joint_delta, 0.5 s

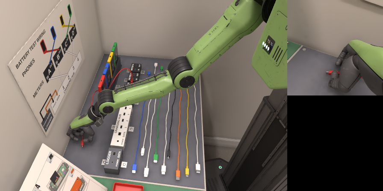R joints 33 0 44 -37 28, 674 -136 14, 11 29 -95, 93 -37 0, 7, tips 18 31 106, 18 63 107, 6 43 74, -10 40 66. Torso joints 834. Base. Camera 526 412 824, -13 -68 -73, -98 18 0

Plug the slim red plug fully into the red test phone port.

R490498514496500493t500505500i501494500m500500499r500500499 B500500500
